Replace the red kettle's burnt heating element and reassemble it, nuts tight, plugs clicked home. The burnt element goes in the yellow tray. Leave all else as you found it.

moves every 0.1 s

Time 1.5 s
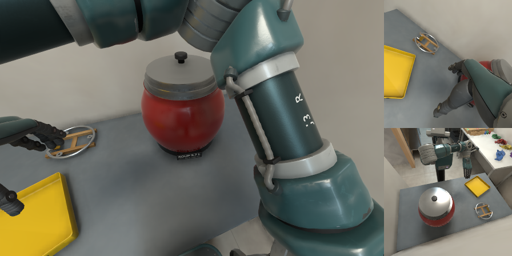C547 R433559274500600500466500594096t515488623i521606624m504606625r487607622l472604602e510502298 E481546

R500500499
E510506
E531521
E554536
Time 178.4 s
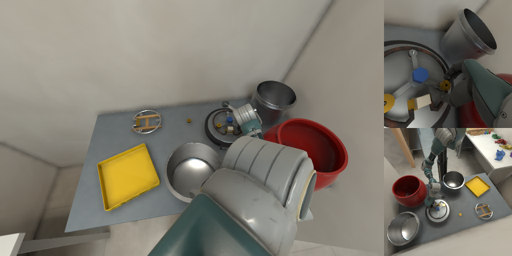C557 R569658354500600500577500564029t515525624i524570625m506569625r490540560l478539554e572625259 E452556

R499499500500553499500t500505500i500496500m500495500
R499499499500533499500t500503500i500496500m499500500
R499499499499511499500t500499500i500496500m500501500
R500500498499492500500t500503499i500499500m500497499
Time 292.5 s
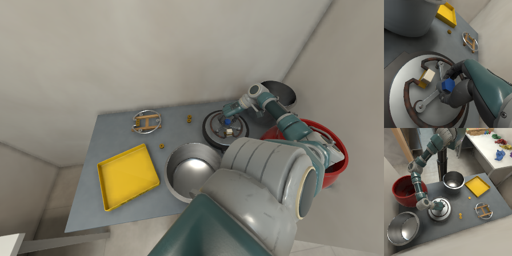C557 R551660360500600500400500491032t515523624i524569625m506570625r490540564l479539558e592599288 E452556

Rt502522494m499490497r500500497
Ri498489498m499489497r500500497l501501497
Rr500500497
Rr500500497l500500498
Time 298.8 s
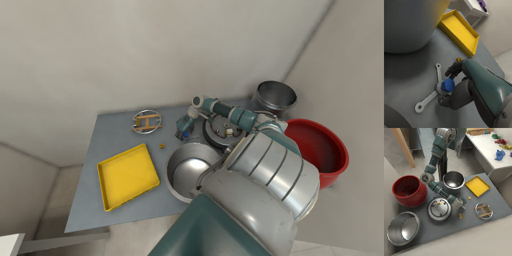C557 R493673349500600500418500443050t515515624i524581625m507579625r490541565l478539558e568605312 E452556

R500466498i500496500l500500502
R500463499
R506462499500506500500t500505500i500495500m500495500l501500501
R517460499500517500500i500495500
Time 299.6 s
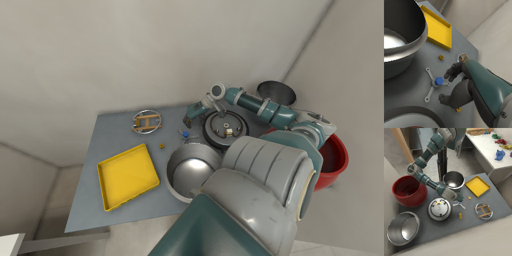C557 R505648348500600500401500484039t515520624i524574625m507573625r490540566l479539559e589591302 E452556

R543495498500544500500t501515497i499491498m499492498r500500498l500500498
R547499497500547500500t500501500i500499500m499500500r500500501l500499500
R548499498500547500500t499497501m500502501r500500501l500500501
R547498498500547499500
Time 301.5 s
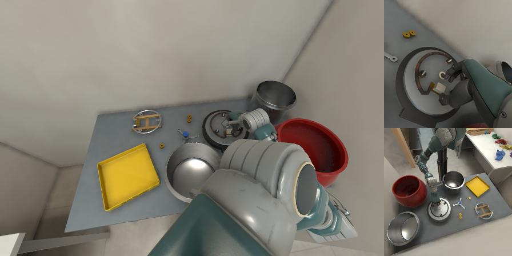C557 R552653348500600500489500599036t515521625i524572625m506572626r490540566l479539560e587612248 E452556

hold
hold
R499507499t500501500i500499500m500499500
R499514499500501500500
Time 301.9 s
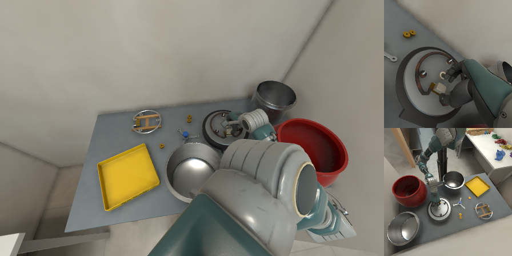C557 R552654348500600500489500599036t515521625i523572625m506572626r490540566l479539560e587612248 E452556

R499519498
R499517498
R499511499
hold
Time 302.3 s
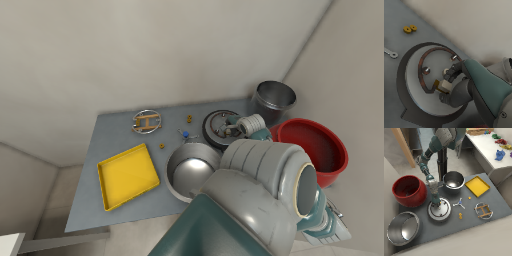C557 R552660347500600500490500599035t515522625i523571625m506571626r490540566l479539560e585614247 E452556

hold
Rt500504500i500497500m500497500
Rt500506500i500495500m500495500
Rt500506500i500495500m500494500
Rt500506500i500495500m500494500
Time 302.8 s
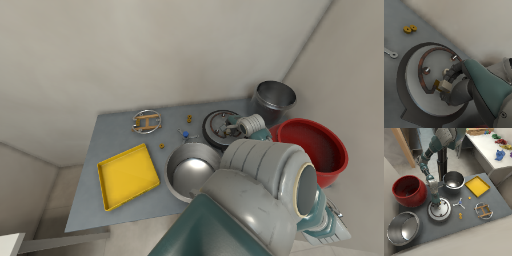C557 R552660347500600500490500599025t515527625i523567625m506567626r490540566l479539560e585614247 E452556

Rt500505500i500495500m500494500
Rt500505500i500495500m500497500
Rt500505500i500499500m500500499
Rt501509497i499496498m500494497l500500499
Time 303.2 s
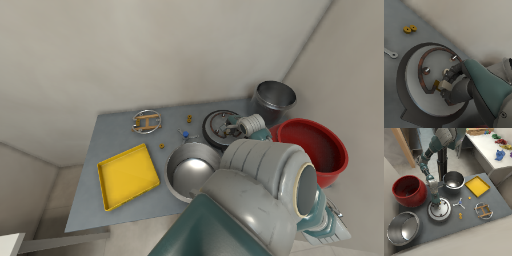C557 R552660347500600500490500599017t515532625i524564626m506564625r490540566l479539560e585614247 E452556

Rt502525490i498488496m499486494r500500497l500500498
Rt505538480i497480492m499479490l501500497
R499499499t505540478i497478491m499478489r500500497
R499496499i497478491m498478489r500500497l501501497
R499492499r500500497
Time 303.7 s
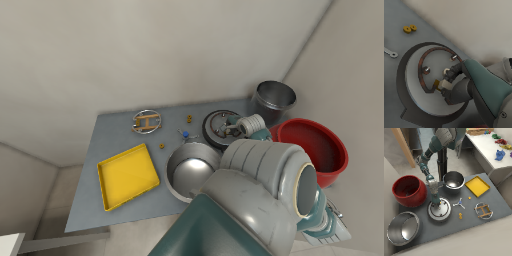C557 R552660347500600500490500600014t516534624i524563625m510563625r490540562l479540556e585614246 E452556

R498489499r500500497l500500498
R498485499501500500500t504540478r500500497l500500498
R498481499
R499482499m494478488r500501497l500501498
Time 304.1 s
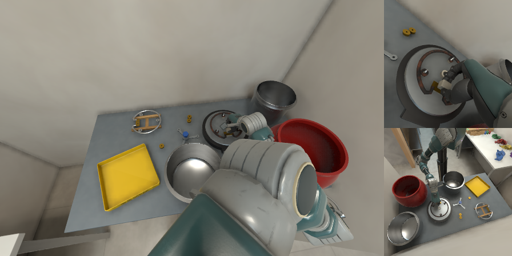C557 R552656347500600500490500600014t516534624i524562625m510562625r490540559l479540553e586613246 E452556

R500490501
R499497501
Rr500501499l500501499
hold
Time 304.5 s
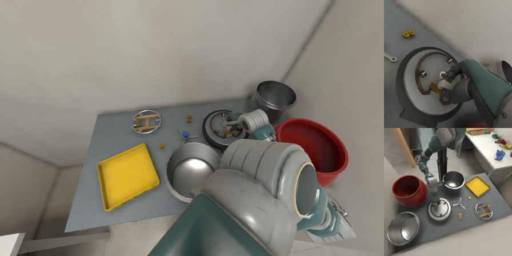C557 R552653347500600500490500600013t516534624i524562625m510562625r490541557l478541552e587613247 E452556

R499498499
R499490499i497479491m495477488r499501499l500500499
R498479501
R492469505500501500500
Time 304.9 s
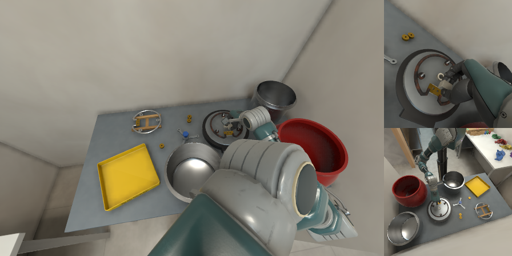C557 R552648348500600500490500600013t515533624i525562625m503561625r490542556l478542551e588612248 E452556

R484467510500502500500t506540477m501479489r500501500
R470477520500504500500t506541477m502480490
R458491528500506500500
R452500533500507499500
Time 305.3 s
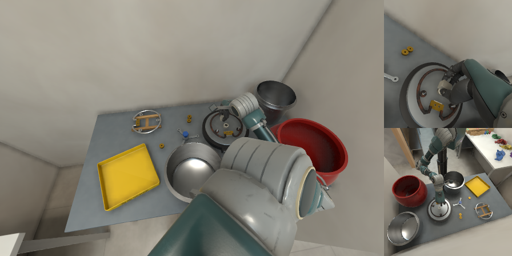C557 R539640357499600500497500600013t517533624i525562625m502561625r490543556l478542551e585615263 E452556

R451503533500506499500
R452503532500506500500
R452503531500507500500t504533482i493476490m504489494
R452503531500507500500i492475489m504488494e464506547
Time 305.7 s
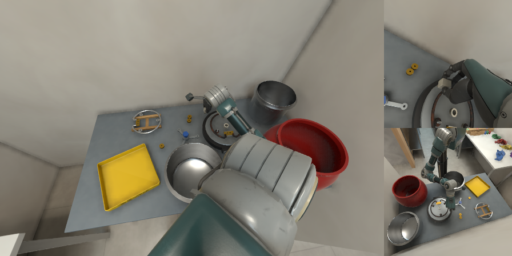C557 R520642370500600500506500600007t516538623i529564625m502557624r490543556l478542551e573620284 E452556

R453507531501506500500t505534481i491474489m504487493
R457516529501506500500t504536481i492471488m503483492
R463527525500505500500i498469487m502485493
R475539516500503501500t496536480i500468486m500489495
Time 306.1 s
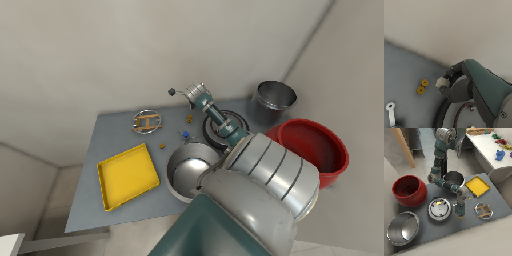C557 R503650382501600499514501599007t522537624i526565626m507553623r490543556l478542551e557622298 E452556

R487545507501502501500t496537479i495469486m499491495
R495541501t497538478i493471487
R498530500
R499516499
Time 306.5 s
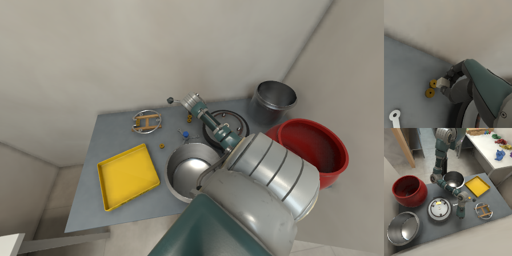C557 R501665383500600500515500599007t519538623i523565626m506553624r490543556l478542551e552626296 E452556

Rt496531484i496472488m500494496r500500499
Rt495526488i497475490m500496498
R500499499t495526488
Rt502522491i492483494m500490496
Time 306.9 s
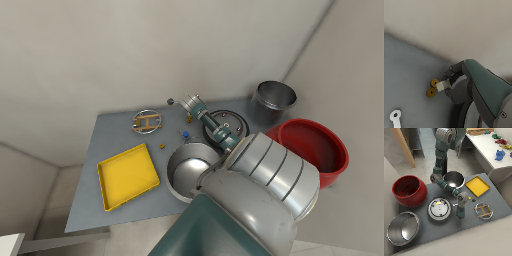C557 R501666383500600500515500599004t507540622i527561625m506558625r490543555l478542550e552626295 E452556

R499500499501503500500t508516494i494486495m500491496
R499501498501505500500t510513496i495487495m500493497
R499503498501507500500t509512496i496487495m500495497
R500503498502508499500t507512496m501497498
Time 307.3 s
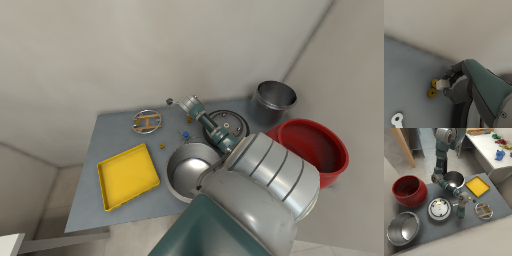C557 R500667383500600501522499597007t512538623i526563626m506556624r490543555l478542550e549627295 E452556

R499504497502508499500t506511496i495484494m501499499
R499503497502508499500t505511497m501500500
R499503498502508500500t505511497i496485495m500501501
R499504498502508500500t504511497i497486495
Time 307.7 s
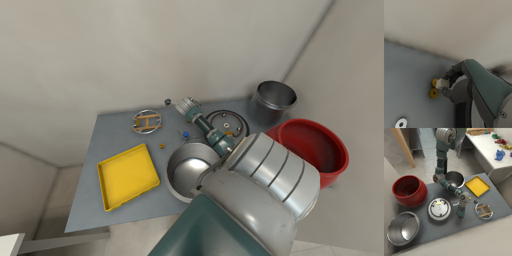C557 R500668383501600504533496594008t514537624i524564626m506555624r490543555l478542550e546629293 E452556

R499504498501507499500i497485495m500503501
R499503498501507499500
R499504498502508500500t504510497i497484495e493501501
R498504498502508500500
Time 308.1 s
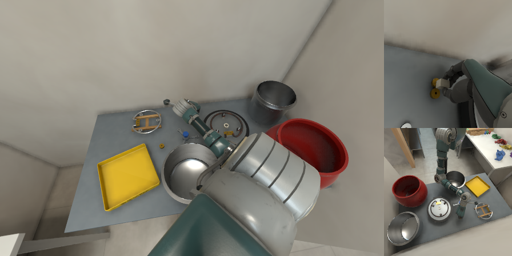C557 R500670383502600506543494590008t514537624i525564626m506556624r490543555l478542550e542630293 E452556

R499503498502507499500t505510497
R499503497501506499500
R499502497501504500500
hold
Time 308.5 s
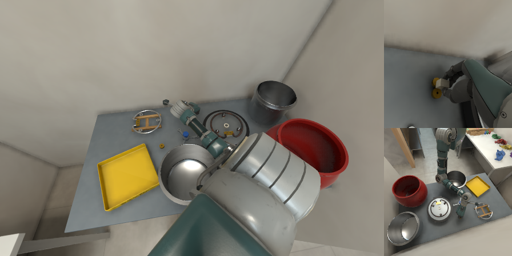C557 R500672382503600508550492586009t514537624i525564626m506556624r490543555l478542550e539630293 E452556

hold
hold
R500499499e506496506
Re517489516
Re525482524
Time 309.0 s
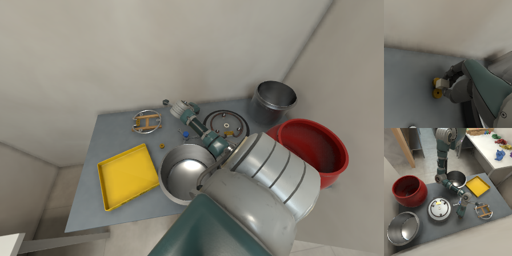C557 R499672382503600508550492586009t514537624i525564626m506556624r490543555l478542550e542629295 E452556

Re526479527
R501499499t506512496i497483494m501501501e523477527
Rt506514495i496482493m501500500e520476527
R500498499t506516494i496481493m500499500e517474527
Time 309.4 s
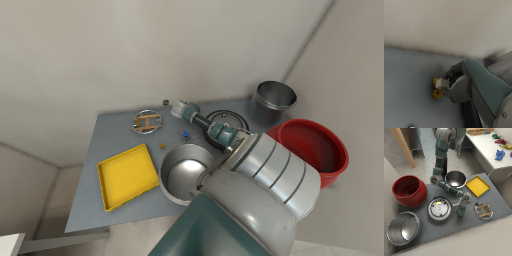C557 R499672382503600508550492586009t515536624i525564626m506556625r490543555l478542550e552620305 E452556

Rt505511497i497485495m500502501e514474526
R501498499t505513496e510477522
Rt505511497e505487513
Rt505511496
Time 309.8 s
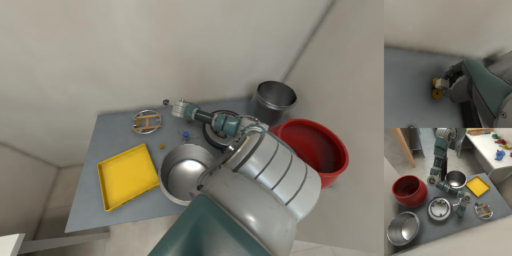C557 R500672382503600507550492586009t515536624i525564626m506556625r490543555l478542550e556611313 E452556

hold
R500499499500501500500
hold
R500499499500499500500
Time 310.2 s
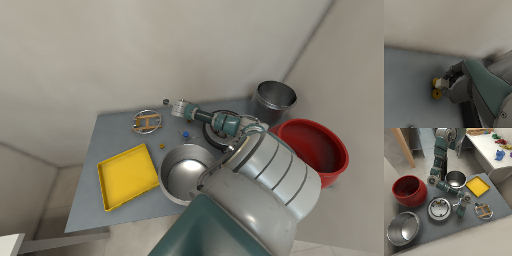C557 R499672382503600507550492586009t515536624i525564626m506556625r490543555l478542550e556611314 E452556

R500499499499498499500t505511497i497486495
R500499499499497498500t505510497
R500499499499497497500
R500499499499496497500
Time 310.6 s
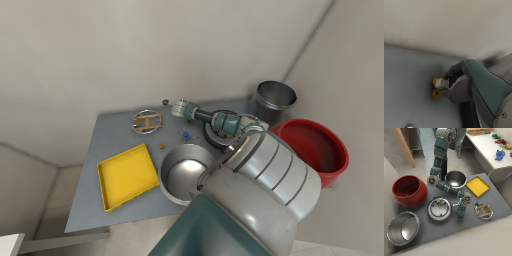C557 R499672382505600506547492588010t516535624i525564626m506556625r490543555l478542550e556611314 E452556

R500499499499496497500
R499500499499496497500
R499500499499497498500
R499499499499497498500
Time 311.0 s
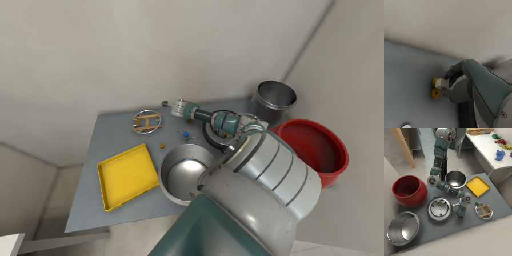C557 R499672382509599505542492590010t516535624i525563626m506556625r490543555l478542550e556610315 E452556

R500499499499497498500t504510497i497487496
R500499499499496497500
R500499499499496497500
R500499499499497497500
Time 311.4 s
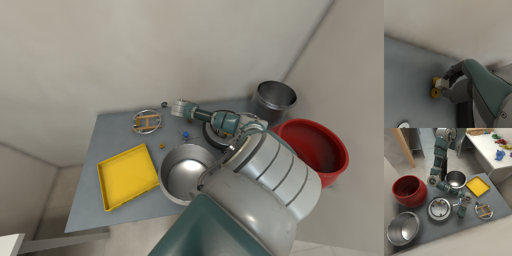C557 R499672382512599504537492593010t516535624i525564626m506556625r490543555l478542550e556610315 E452556

R500500498499497498500
R499503498
R500506499500498499500
R500508499
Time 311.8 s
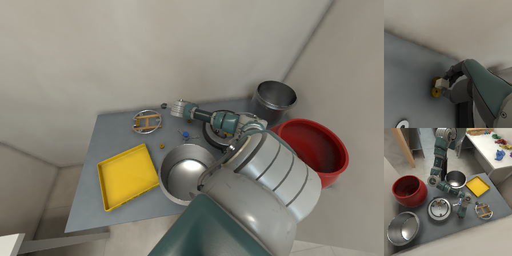C557 R499673382515599503534492594010t516535624i525564626m506556625r490543555l478542550e555610316 E452556

R500508499
R500506498
R500506499t504512496i497486495
Rt504510497i497487496m500501500
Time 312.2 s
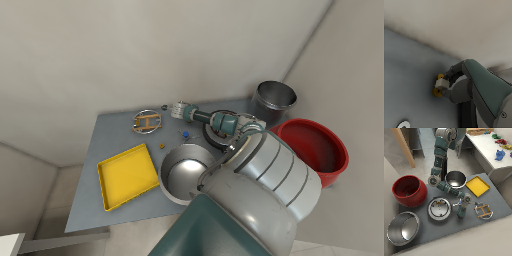C557 R499675383515599503533492594010t515535624i525563626m506557625r490543555l478542550e554611315 E452556

R500501498t504512496i497486495
Rt505513496i497485495m500499499
Rt505515495i497484494
hold
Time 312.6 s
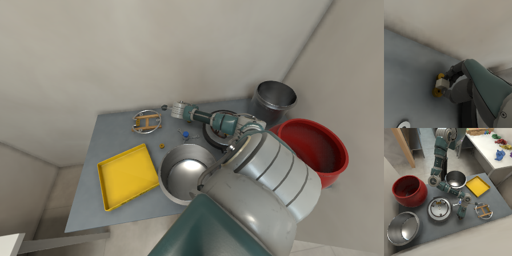C557 R499675383515599503533492594009t515535624i524563626m506556625r490543555l478542550e554611315 E452556

R500500498
R500498499500499500500i497485495
R500497499500498499500
R500497499501496499500t505512496i498487495m501501500
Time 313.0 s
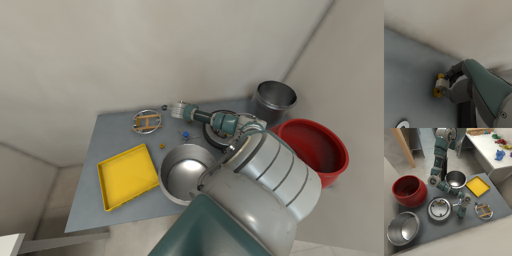C557 R499675382515599503531492595010t515535624i524564626m506556625r490543555l478542550e555610315 E452556

R500498499501495499500t504510497i498487496
R501499499500495499500m500502501
R501499500500496499500
R500499500501496499500
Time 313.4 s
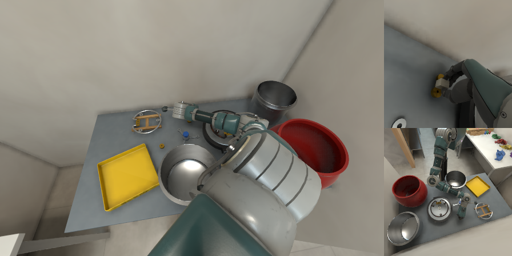C557 R500675383516599505525491596010t516535624i524564626m506557625r490543555l478542550e556609315 E452556

R500499500501495499500
R500499499500495499500
R500499500500495499500
R500499500500495499500
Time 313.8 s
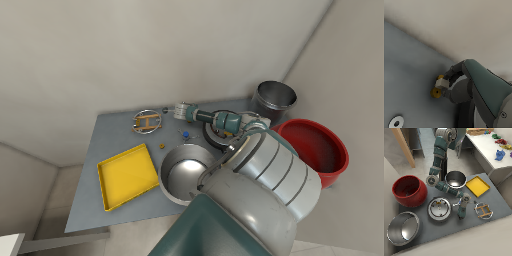C557 R500675383518598506518490598010t516535624i524564626m506557625r490543555l478542550e558608316 E452556

R501499500501495499500
R501499499501495499500
R501499499500496499500
R500499499500496499500
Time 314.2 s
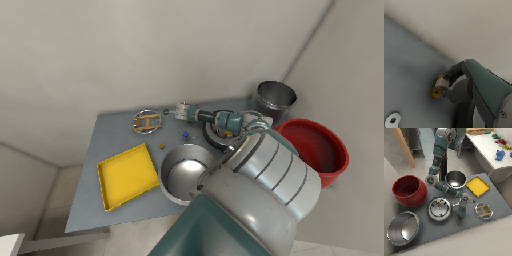C557 R500675383519598508511490599010t516535624i524564626m506557625r490543555l478542550e559607316 E452556

R500499500500495499500
R500499500501495499500
R501500500501496499500
R500502499500497499500
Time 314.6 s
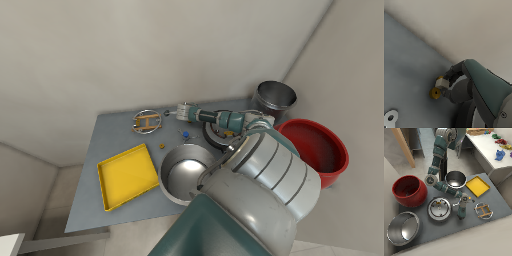C557 R500675384519598510505489599010t516535624i524564626m506557625r490543555l478542550e560606316 E452556

R500502499
R500501499500499500500t503509498m501500500
Rt503510497
Rt504512496i497485495m500499499
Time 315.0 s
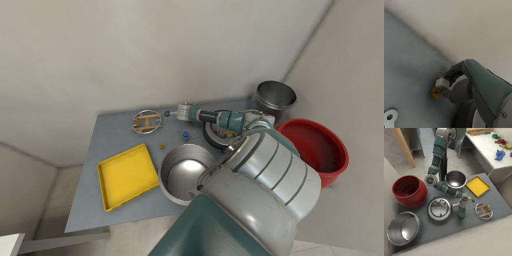C557 R500675384519598510503489599010t515535624i524564626m506557625r490543555l478542550e561606316 E452556

Rt504513496i497484495m500498499
R500500497t504514496
Ri497483494e500497502
R500500496t502507498i498492498m500499500
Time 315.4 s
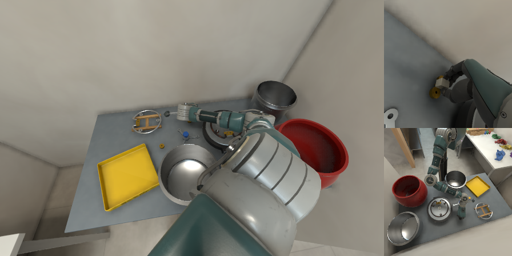C557 R500675384519598510504489599010t515536624i525564626m506557625r490543555l478542550e561606317 E452556

Rt500500499i499500500m499500500
Rt500499500i500501500m500501500
Rt500498500i500501500m500502500
R500500499t500497500i500501499m501503499
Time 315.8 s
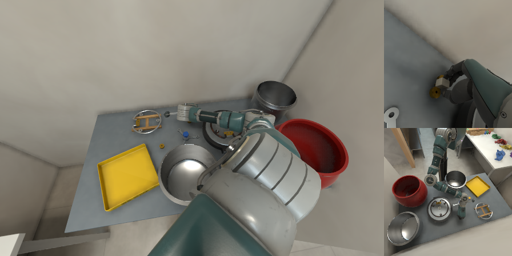C557 R500676383519598510504489599014t515534624i525567626m506559625r490543555l478542550e561606317 E452556

Rt500497500i500502500m500503500
Rt500491500i499507499m500512500r500499504l501499503
Rt500490500i499508499m500513500l500499503
Rt500491500i499504499m500509500r500498507l501498506
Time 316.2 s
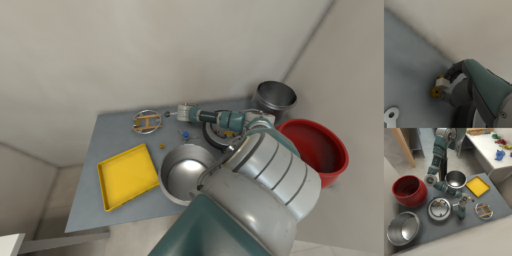C557 R500676383519598510504489599033t515525624i524574625m506571625r490542559l478541553e561606317 E452556

Rr500499504l500499503
Ri500499500r500500504
Ri500499500r500500502l500500502
R500496499r500500502
R500490498r500500502
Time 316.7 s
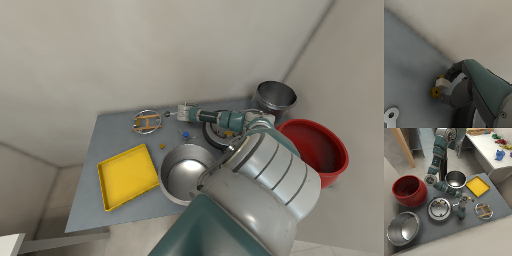C557 R500675383519598510504489599036t515521624i524573625m506572625r490541564l478540557e561605317 E452556

R500483498r500500502l501500502
R500478498r500499501
R500477500
R500480499
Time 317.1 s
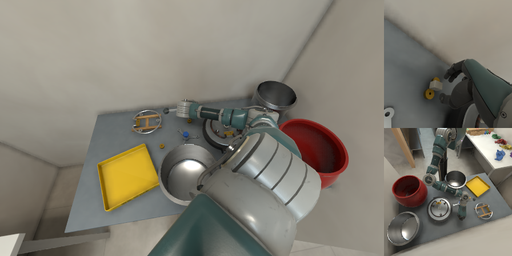C557 R500668383519598510504489599036t515521624i524573625m506572625r490540566l479539559e563602318 E452556

R500486499
hold
R500498499
R500499499
hold
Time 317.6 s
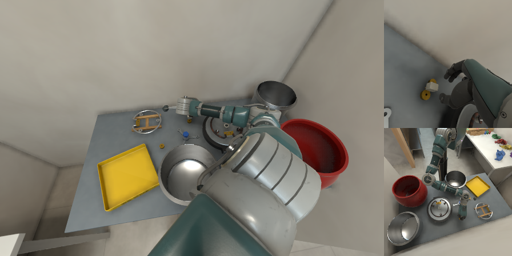C557 R500664383519598510504489599036t515521624i524573625m506572625r490540566l479539559e564601319 E452556

hold
R500499498
R501499497
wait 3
R500499499
Rt500496501i500505501m500502500r500500501
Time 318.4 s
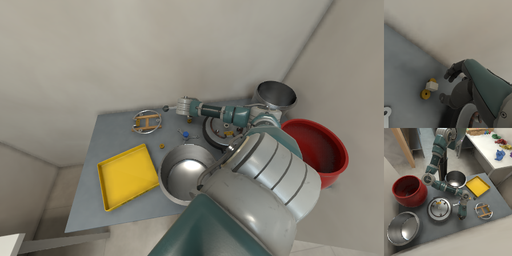C557 R500664383519598510504489599036t515521624i524573625m506572625r490540566l479539559e564601318 E452556

Rt500486502i500515503m500511502r500498512l501498506
Rt500475501i498526501m499522502r498512541l501500526
Rt500473498i497525498m498527500r496540553l497523545
Rt500480497i498516496m498523498r497565539l490557538
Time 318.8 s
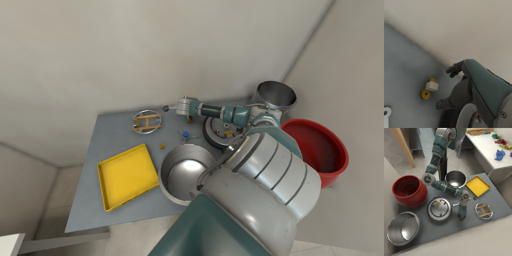C557 R500664383519598510504489599083t515498625i522599627m505594627r488551608l479541589e564601319 E452556

Rm499513498r500548515l493558517
Rr501524500l497540496
Rr501511498l500516494
Rl500507496
